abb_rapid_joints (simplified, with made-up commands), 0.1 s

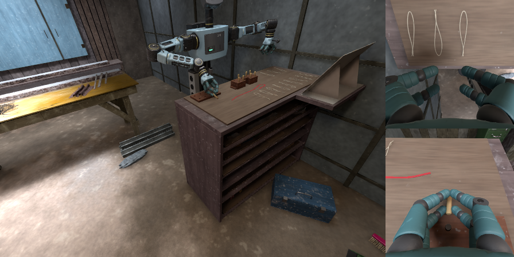R joints 81 88 -105 139 -157 52 -15, 461 -285 931, 74 3 -67, 4 -100 0, 0, tips 18 -6 131, 19 7 130, -19 10 131, -19 -14 131. L joints 88 93 -76 128 -82 100 -54, 343 358 1024, 0 0 -100, 0 -100 0, 34, tips 19 25 109, 19 -25 110, -19 -25 110, -19 25 110. Torso joints 695. Base. Camera 1301 -957 1403, -71 41 -57, 55 83 -8
T_ROB_R: MoveAbsJ [80.9,88.3,-105.5,139.4,-157.0,51.6,-15.3], v10, fine, tool0;
T_ROB_R: g_MoveTo 0.0;
T_ROB_R: Set_thumb [18.4,-6.0,130.7];
T_ROB_R: Set_index [18.6,7.1,130.4];
T_ROB_R: Set_middle [-18.6,9.9,131.0];
T_ROB_R: Set_ring [-18.6,-13.7,131.2];
T_ROB_L: MoveAbsJ [88.1,93.0,-75.6,128.5,-82.1,99.6,-53.8], v10, fine, tool0;
T_ROB_L: g_MoveTo 34.0;
T_ROB_L: Set_thumb [18.6,25.1,109.4];
T_ROB_L: Set_index [18.6,-25.1,109.6];
T_ROB_L: Set_middle [-18.6,-25.1,109.6];
T_ROB_L: Set_ring [-18.6,25.1,109.6];
Set_torso [695.4];
Set_base [0.0,0.0,0.0];

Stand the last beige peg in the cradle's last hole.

T_ROB_R: MoveAbsJ [84.9,85.2,-101.6,135.7,-137.9,56.5,-26.1], v200, fine, tool0;
T_ROB_R: g_MoveTo 0.2;
T_ROB_R: Set_thumb [18.4,-4.1,130.2];
T_ROB_R: Set_index [18.6,3.9,129.1];
T_ROB_R: Set_middle [-18.6,5.2,129.6];
T_ROB_R: Set_ring [-18.6,-8.6,129.6];
T_ROB_L: MoveAbsJ [88.1,92.9,-75.6,128.4,-82.1,99.6,-53.8], v10, fine, tool0;
T_ROB_L: g_MoveTo 34.3;
T_ROB_L: Set_thumb [18.6,25.0,109.5];
T_ROB_L: Set_index [18.6,-25.4,109.7];
T_ROB_L: Set_middle [-18.6,-25.4,109.7];
T_ROB_L: Set_ring [-18.6,25.4,109.7];
Set_base [-0.2,0.0,0.0];
